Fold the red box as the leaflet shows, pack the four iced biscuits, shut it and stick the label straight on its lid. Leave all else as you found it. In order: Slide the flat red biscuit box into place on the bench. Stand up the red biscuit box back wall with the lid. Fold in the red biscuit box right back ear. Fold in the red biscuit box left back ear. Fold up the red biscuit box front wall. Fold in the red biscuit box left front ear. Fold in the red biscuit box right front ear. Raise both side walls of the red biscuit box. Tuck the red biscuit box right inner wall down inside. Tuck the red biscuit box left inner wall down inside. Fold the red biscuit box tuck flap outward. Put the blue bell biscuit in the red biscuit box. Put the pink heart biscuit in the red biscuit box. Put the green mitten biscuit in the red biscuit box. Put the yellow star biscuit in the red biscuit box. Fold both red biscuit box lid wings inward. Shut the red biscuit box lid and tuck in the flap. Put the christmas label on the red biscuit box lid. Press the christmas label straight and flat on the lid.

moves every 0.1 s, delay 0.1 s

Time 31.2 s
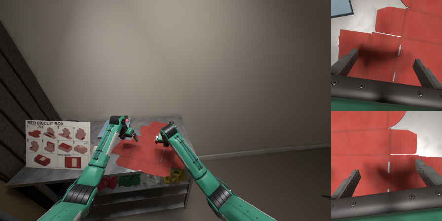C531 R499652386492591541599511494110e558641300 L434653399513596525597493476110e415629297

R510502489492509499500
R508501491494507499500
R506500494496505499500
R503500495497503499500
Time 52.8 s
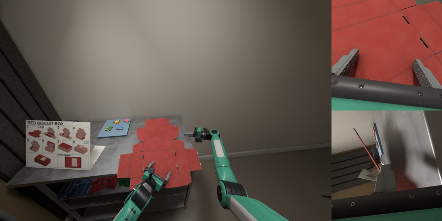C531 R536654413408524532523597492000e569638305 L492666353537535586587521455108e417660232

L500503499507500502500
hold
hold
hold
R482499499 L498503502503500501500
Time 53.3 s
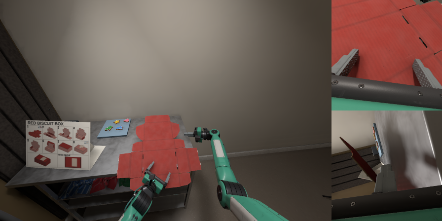C531 R536654413408524532523597492000e569638305 L492666353537527589586526457108e420661227

R464499498 L498504502505500501500
R457499497 L498505501503499501500
R458500498
R459500498
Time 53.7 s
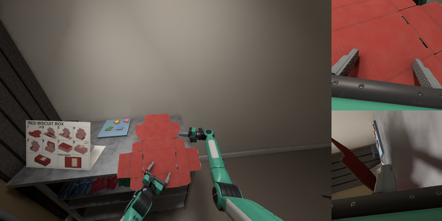C531 R524654413408524532523597492000e563639304 L492666353537522591586529458108e422661225

R462500498 L498504502497500501500
R477499499 L498505502491499500500
R492499499 L498505503485499500500
L498506503482499500500
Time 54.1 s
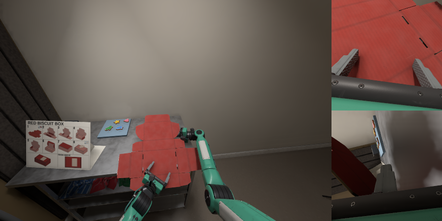C531 R509654413408524532523597492000e555640303 L492666353537526589586527457108e421661227

L498507503481499499500
L498508502480500499500
L499509502480500498500
L499510501480499498500e495494529
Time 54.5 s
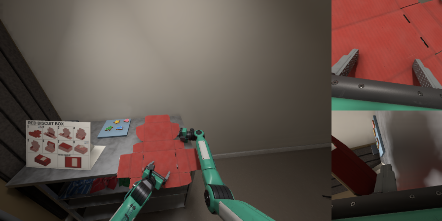C531 R509654413408524532523597492000e555640303 L492666354537547580586515452108e415659238

L500511501480499497500e499495525
L500510503486494494500e511500510
L502509505493488491500e524506494
L503509506498484492500e532508486
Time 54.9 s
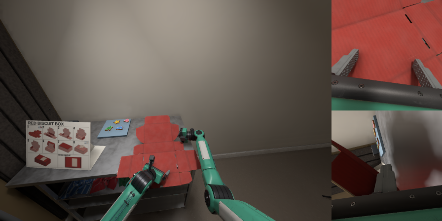C531 R509655413408524532522597492000e555640303 L492666355535561571589502454108e417658245

L502509506501483494500e536507483
L502508506502483495500
L501508506502483495500
L501509506502483495500
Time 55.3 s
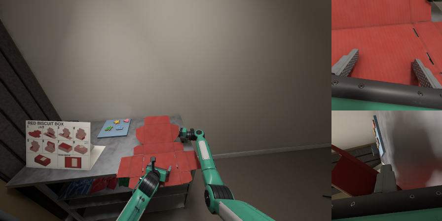C531 R509654412408524532522597492000e555640302 L493666358521555581597498477108e432661238

L501510506502483497500
L500513505502484500500
L500516505502485501500e528497498
L498516503500490501500
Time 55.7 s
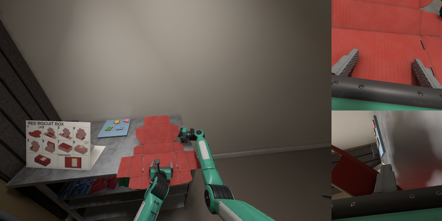C531 R509654413408524532522597492000e555640303 L493666362500547588600499500108e450661233

hold
L497516499495499501500
hold
R499498499500498500500
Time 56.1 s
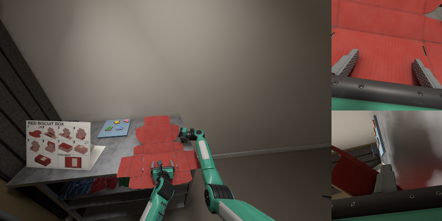C531 R509654413408524532522597492000e555640303 L493666363493543590600499509108e453660233

R498492494500492501500
R498486487500485502500
R499483481501482502500
R500482476501481501500
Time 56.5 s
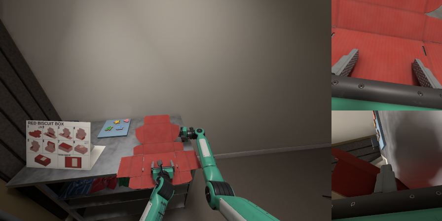C531 R508651410405522521521598495000e557637307 L493666363493543590600499509108e453660233

R501482470500480500500
R502485466500481499500
R502495462500481497500
R502507459501483495500
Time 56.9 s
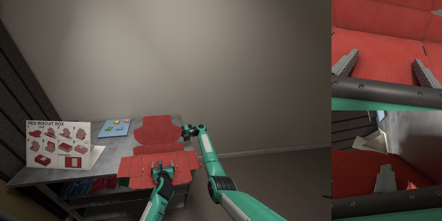C531 R509644398403522493521598502000e560635309 L493666363493543590600499509108e454660233

R501520460501490492500e515517481
R497529463501497488500e518524470
R495526469502504486500 L497516498
R497517475502509485500
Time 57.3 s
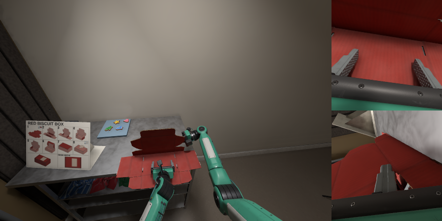C531 R510650381408532479531595507000e565641302 L493666363493543590600499509108e453660234

R499517479502510484500
R499519482502507484500
R499520486501504487500
R499523488500501490500
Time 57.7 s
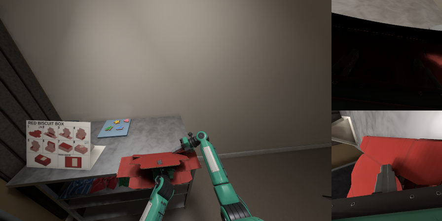C531 R511656372416554492553584506000e570649289 L493666363493543590600499509108e453660234

R498520490499499494500
R498513494
R497498504497495498500
R497484517498492498500
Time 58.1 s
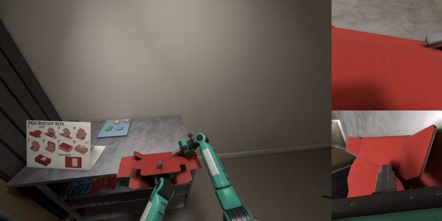C531 R511659371420560495560580507000e571650287 L493666363493543590600499509108e453660234

R499483532500491498500
R504495541500490498500
R513514542500491497500
R519521536501493497500
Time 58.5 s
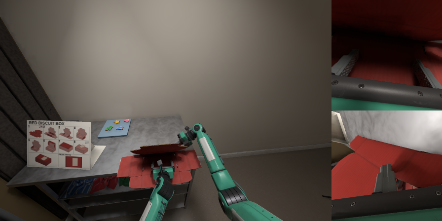C531 R510654380423561484560579512000e570640304 L493666364493543590600499509108e454660235

R527525527502496497500
R529522520
R519514511501500499500
R506504504
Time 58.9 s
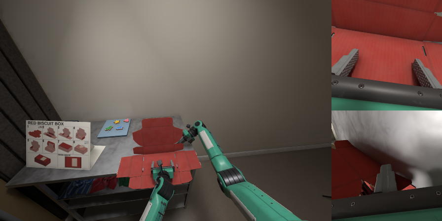C531 R521664394426563477560577519000e571628315 L493666363493543590600499509108e454660233

hold
R499500500
hold
hold
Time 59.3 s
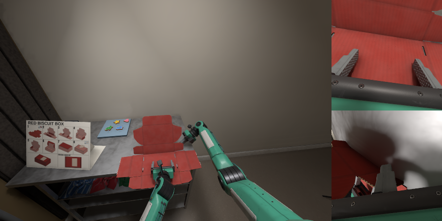C531 R523665395427564477561577519000e572627316 L493666363493543590600499509108e454660233

R499500501
hold
hold
R499500500
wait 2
R504496488500501500500
R508492475500503500500
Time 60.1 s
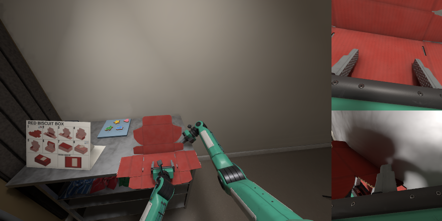C531 R523666395427564477561577519000e572627316 L493666363493543590600499509108e454660233

R504491470500506500500
R497490472499508500500
R489492476499512500500
R484494480500515500500
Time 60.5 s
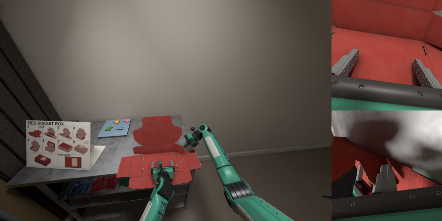C531 R524662385425564483562577515000e577639303 L493666363493543590600499509108e453660233

R481498483500516501500
R480502487499516501500
R478505490499516501500
R477507494500516500500
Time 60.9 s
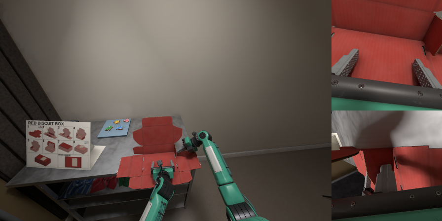C531 R517661377423564503564577498000e574649288 L493666363493543590600499509108e453660234

R476510501500515500500
R477512507500513500500
R485508506500508500500
R494501500e492502496
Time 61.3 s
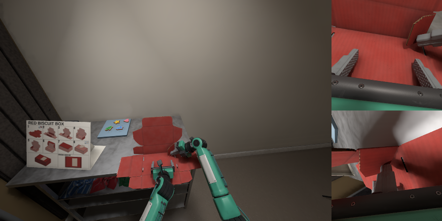C531 R509664376425564518562577485000e567654280 L493666363493543590600499509108e453660234

R499490486499500496500e499502494
R500481473498498492500e505502493
R502474469498497491500
R502473472498497491517 L496513498495500501495
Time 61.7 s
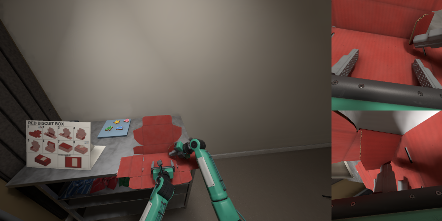C531 R506661371430569520566573481000e566655277 L493666363493543590600499509108e454660234

R498486486499496488500 L486497496493501500500
R492500498500494485535 L475480494491502498481
R490506503501493483500 L468473496489504495500e477502512
R490505502502493483517 L465480494486506492486e470501517
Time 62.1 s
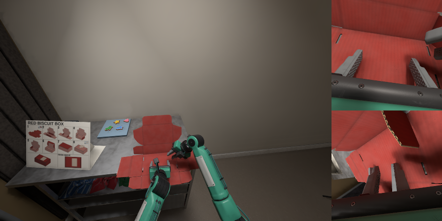C531 R505655364442580515579560485035e568653280 L488662361495549587600498507089e450661233

R491505501502494483500 L463486494485507491500
R491506502502494483518 L464488495485508491485
R491506503502494483500 L465489496485508491500
R491506504501494483517 L465489497485508491486
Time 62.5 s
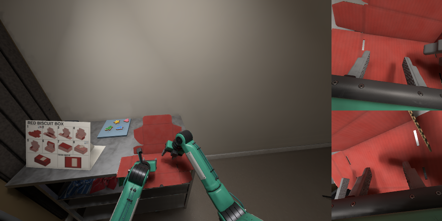C531 R501657365464592513593537495070e567648290 L473655359511566574599486498060e437661240

R491505504501494483500 L465489498485508491500
R492506504502493484514 L466490501485507491485
R493511503502494485500 L467492505485507491500
R494517503502495487500 L469493510485508491486
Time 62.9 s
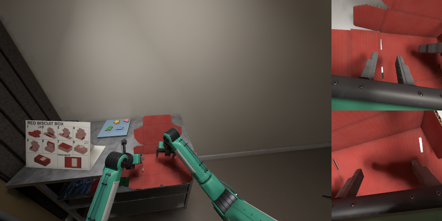C531 R498660367487598513599512505101e563643299 L458651358529578556595471491031e426658251

R496522502501497493500 L471494515485508491500
R499522501 L472495519485508491490
R501513500 L475497522485508491500e481476543
R501507499 L478498524485508492495e472470542
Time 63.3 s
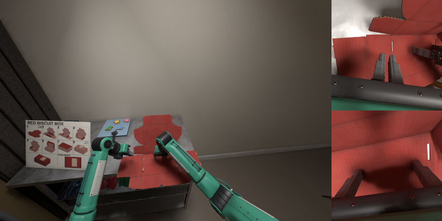C531 R496668368499599514600500510101e561641300 L447649364545582535589457488007e418651267

L484502528486507492500e470466541
L491506531486507491500e476462541
L499510532486507491500e488460544
L505513531487506491500e504461544
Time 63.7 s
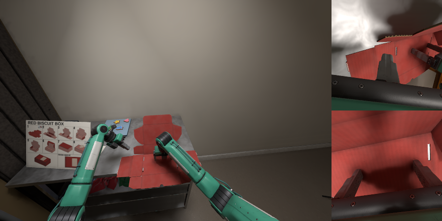C531 R496669369499599514600500510101e561641301 L438650378560579507580440488000e406637286

L515520521491504491500
L522526511496502491500
L524530505499500492500
L522529500500499493500
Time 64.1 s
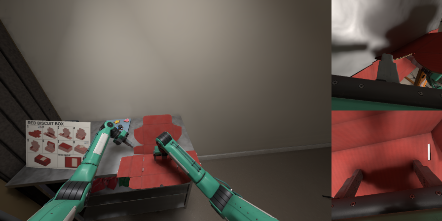C531 R496669369499599514600500510101e561641301 L443658387572569492569428492000e410625299

L520524484499499496500
L515509470499498499500
L514497465499496500500
L517493466499493500500
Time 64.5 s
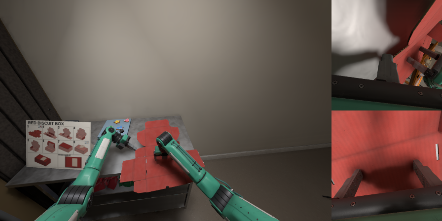C531 R497669368499599513599500511101e562641301 L446663384576564494564424494000e412631294

R499507500501501501500 L522494472500489500500
L528499477499486500500
L532504483499484499500
L534507487499484499500
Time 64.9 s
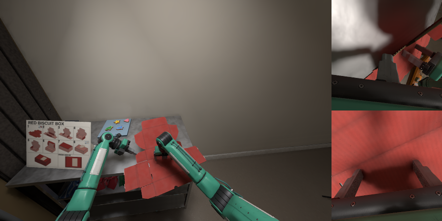C531 R497669369499599514599500511100e562641301 L451659373576565507565424505000e413644279

L535510491499484499500
L536511495500484499500
L534513503500484498500
L532513508500486498500
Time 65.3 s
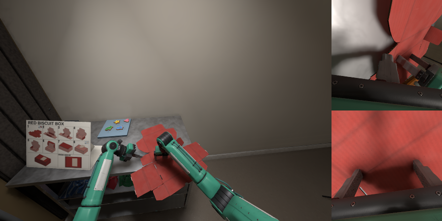C531 R497669369499599515599500510103e562642301 L461662370571566526562424522000e421652267

L515507508501491500500
L505501500
L502490485498500503500
L505479472496502507500
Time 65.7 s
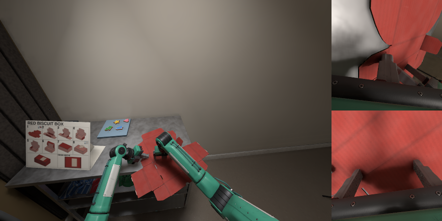C531 R496669369499599514600500510102e561641301 L469665373568565535557424530000e428655263

L504473469496502508500
L501472472496502507500
L500482483
L500494495499501502500
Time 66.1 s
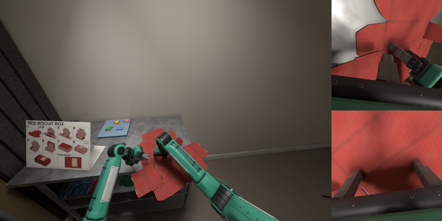C531 R496669369499599515600500510102e561641301 L470655361561573530566432532000e426655261

hold
L500499500500500500500
R498507499 L498500499500500501500
R493507501500504501500 L487500500501502507500
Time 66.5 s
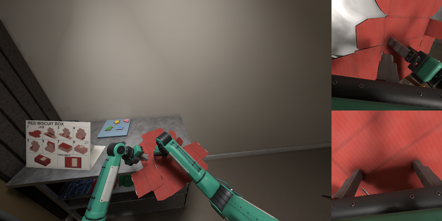C531 R496669369499599514600500510102e561641301 L471653359560574529567433532000e426655261

R487507504500509501500 L475501502502505512500
R484508506499510501500 L469502503502506515500
R484508507500511501500 L468502504502505516500
R485508506500511501500 L470501503501505516500
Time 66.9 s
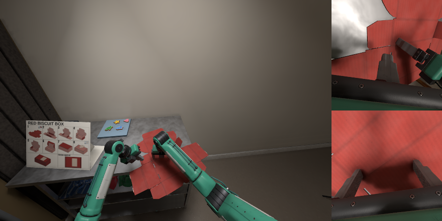C531 R492669371500599514600500500101e555640302 L462654360549583528579444527000e418653265

R486508505500511501500 L470500503501505516500
R485508505500511501500 L470500503502505515500
R484508505500512501500 L469500503502505515500
R484508506501512501500 L469501503502506516500
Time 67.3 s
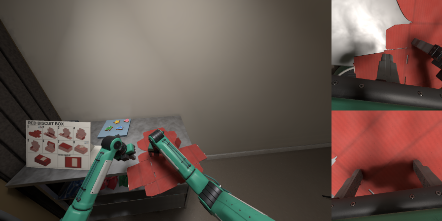C531 R487669373502599514599499487101e548638304 L450654361532591527590462520000e407648268

R485508506501512501500 L470503503502505516500
R485507506500513501500 L476515502501504513500
R486507504500512501500 L483525502501503509500
R491507503 L491519501501502505500
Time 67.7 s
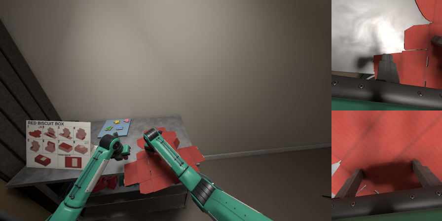C531 R480669377505599513595499469101e540636305 L436658363511595528598486511000e399644269

R497507500500503501500
hold
hold
hold
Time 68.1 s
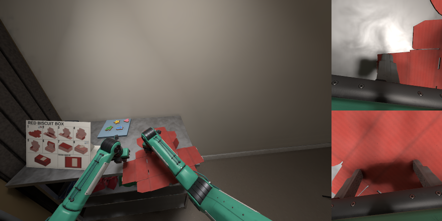C531 R478669377506599513593500463100e537634305 L434663363507596528599490509000e397644267

hold
L500500500
L501500501
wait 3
L504506495500499501500
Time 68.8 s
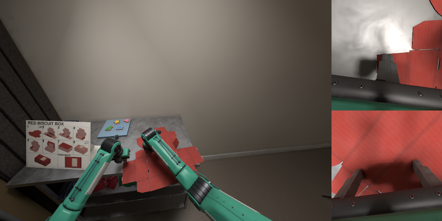C531 R478669377506599513593499463100e537634305 L434663363507596528599490509000e397644267

L508512491
L506512493500499501500
L502509498
L500509500
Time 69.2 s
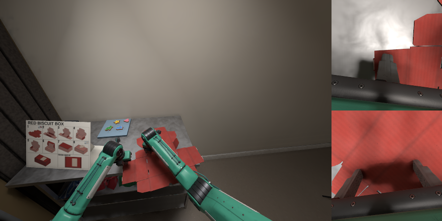C531 R478669377506599513593499463100e537634305 L436667361506596528599491510000e398646265

R501506498500500501500 L500508500
R509500493500496501500
R519494488500491501500 L500508500
R526493487500486501500
